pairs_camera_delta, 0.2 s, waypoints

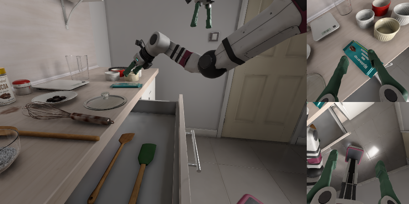R 229 -367 690, 0 93 37, 81 -22 55, 100. L -110 -150 720, -63 44 64, 57 -30 76, 53. Camera 356, 0 -93 -37

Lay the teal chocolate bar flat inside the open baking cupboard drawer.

R: position x=+0 y=+0 z=+0 | L: position x=+0 y=+0 z=+1
